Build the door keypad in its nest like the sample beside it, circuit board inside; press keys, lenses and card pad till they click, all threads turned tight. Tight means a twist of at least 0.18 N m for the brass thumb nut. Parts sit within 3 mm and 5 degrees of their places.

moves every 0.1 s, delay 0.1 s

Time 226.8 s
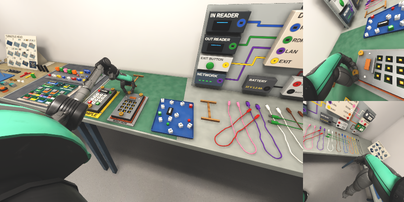C539 R619536232500600500579500561096t515488623i521606624m504606625r487607622l472604602e599540150 L460615412499600500407499463014t516468624i524440625m506438626r490458558l478459553e431570322

L500498501500495500500t500501500i500499500m500499500r500500501l500500501
L500495500500476500500t500501500i500499500m500499500
L500492499500464499500t500502500i500498500m500498500
L501494498500458499500t500502500i500498500m500497500
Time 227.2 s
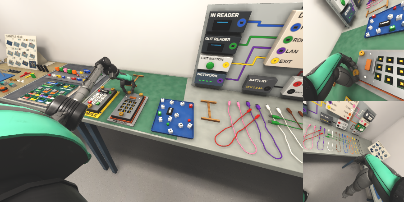C539 R619536232500600500579500561096t515488623i521606624m504606625r487607622l472604602e599540149 L460614412499600500414499449018t516470625i525437626m506437626r490458559l478459553e430570321

L502499498500455499500t499496500i499501500m501504499r500502508l501502506
L502503499500454499500t499494499i499504499m500504499r500502507
L502506500500456499500t500486496i498508498m500508497r500501504l501501503
L502507500500465499500t499499500i500501500m500501500r500500502l500500502
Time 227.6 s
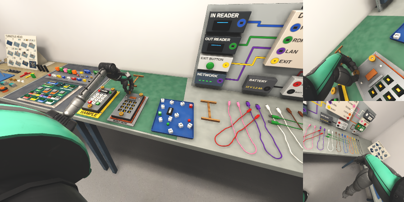C539 R619536232500600500579500561096t515488623i521606624m504606625r487607622l472604602e599540150 L460613412500600500463500407013t516466624i524439625m506438626r490460565l479461558e422578312

L500507499499476500500t501492498i500504499m500506498r500500499l500499500
L500507499498487500500t501498500i500501500m500504499l500499499
Lr500499498
Lt501497499r500499498l501500498
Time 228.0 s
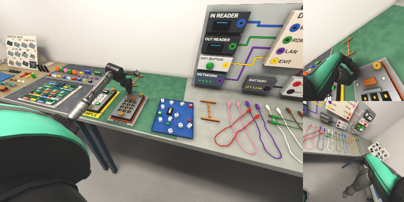C539 R619536232500600500579500561096t515488623i521606624m504606625r487607622l472604602e599540150 L460613412500600501492501400007t515462623i523443625m507437626r490460564l478460558e423581311

Lt501496499m499506498r500499498
L500507499499504500500t501495498i500502499r500500498l500500498
L500507499498523501500t501494498m500507497r500500498
L499507499498543501500t501493498i500502499m500507497l500499498e495491505
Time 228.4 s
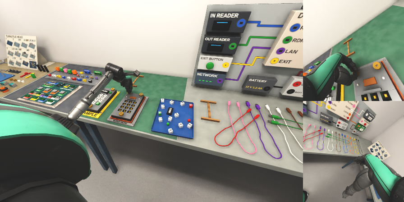C539 R619536232500600500579500561096t515488623i521606624m504606625r487607622l472604602e599540150 L460613412500600501491501400006t515462623i523443624m506438626r490459562l479460556e423581311

L498507500498553500500t501492497i499503499m500508497r500499498e503488511
L498507500499554500500t501491497
L498507501500549500500t501489497i499504499m500509497
L498507502500543500500t501488496l500500499
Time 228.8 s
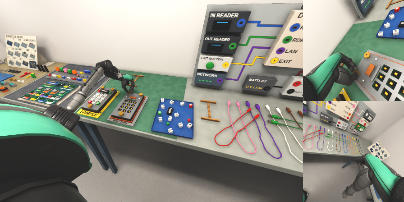C539 R619536232500600500579500561096t515488623i521606624m504606625r487607622l472604602e599540150 L460613412499600500430500429006t516462623i523443624m506438625r490459560l479459554e424575316

L498506502500535500500i499504498m500509496
L499506501500517500500t499495497i499500499m500505497r500500501l500501501
L500504501499498500500t498506500i500494500m500498499r500500502
L500502501499478500500t498513501i500490501m500494500l501502504
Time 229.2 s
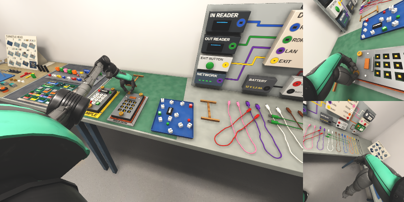C539 R619536232500600500579500561096t515488623i521606624m504606625r487607622l472604602e599540150 L460613412499600500406500466007t517462623i523442624m506438625r490458560l478460554e433566325

L501498500500464499500t498514503i500489502m500494501r500500502
L501497498500456499500t498515503i500492501r500500502e479529472
L501496498500450499500t499507501i500497500l500500502
L502498499500446499500t500501500i501500500r499500502
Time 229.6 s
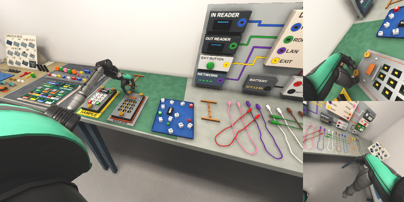C539 R619536232500600500579500561096t515488623i521606624m504606625r487607622l472604602e600540150 L460613411499600499436499423030t515476625i523431625m506432626r490458563l479462558e425575315

L503499499500444499500t500498500i500501500
L503500500500442499500e522515499
L501500502500441499500r500501501
L501500502500441500500
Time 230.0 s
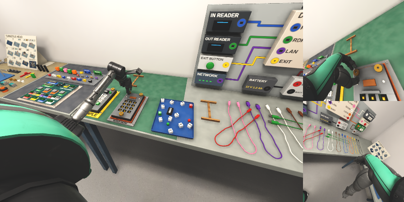C539 R619536232500600500579500561096t515488623i521606624m504606625r487607622l472604602e599540150 L460612411501600500514500401029t515475625i524431625m506432626r490459564l479461559e427582311

L500499501499441500500
L501499501499442500500r500501501
L501499501499444500500
L501499501499449501500r500500501
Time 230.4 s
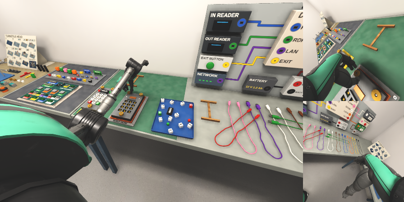C539 R619536232500600500579500561096t515488623i521606624m504606625r487607622l472604602e599540150 L460613412502600501583499445028t515475625i523431625m506432626r490460566l479461559e446581318

L501499500499462501500
L501498499499477500500
L500499498499488500500
L500499499499495500500
